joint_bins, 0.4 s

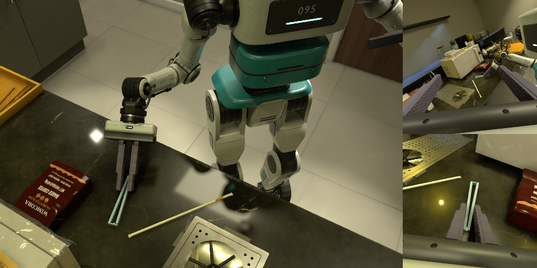R joints -25 2 55 134 -139 66 -18, 331 -527 19, 76 -30 -57, -37 -93 0, 18. L joints 33 39 -1 119 -57 74 -47, 372 93 346, 0 -100 -7, -97 2 -24, 128. Torso joints 401. Camera 893 -484 839, -63 18 -76, 27 96 1

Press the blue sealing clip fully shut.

113 115 135 139 140 122 121 30 128 128 128 128 128 128 128 255 128
